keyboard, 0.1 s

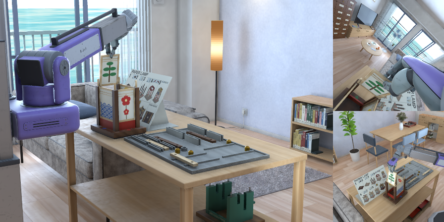R -280 235 2445, -11 99 13, -64 -17 75, 2, tips 14 38 122, 23 56 121, 6 55 123, -8 29 65, -17 31 58. Base. Camera 1399, 0 21 98, 100 1 0

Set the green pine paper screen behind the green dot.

> a2 w2 k1 l1 x2
